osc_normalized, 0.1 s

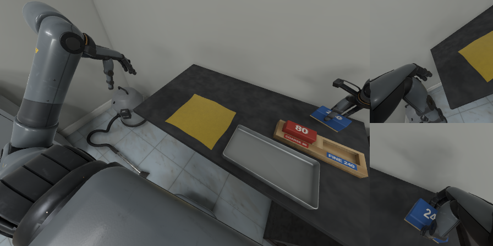R 709 -380 83, 1 1 -100, 85 -52 0, 49, tips 17 11 124, 26 76 125, 6 76 125, -15 76 121. L 407 456 196, 0 0 -100, -100 0 0, 96, tips 17 13 122, 29 -106 123, 6 -107 125, -18 -107 121. Base. Camera 118 33 479, 55 27 -79, 44 -90 0

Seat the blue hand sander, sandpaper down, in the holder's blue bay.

[-0.117, -0.041, 0.026, -0.001, -0.002, 0.093, 0.29, 0.000, 0.000, 0.000, 0.000, 0.000, 0.000, 0.000, 0.000, 0.000, 0.000, 0.000, 0.000, 0.000, 0.000, 0.000, 0.000, 0.000, 0.000, -1.00, 0.000, 0.000, 0.000, 0.000, 0.000, 0.000, 0.000, 0.000, 0.000, 0.000, 0.000, 0.000, 0.000, 0.000, 0.000]
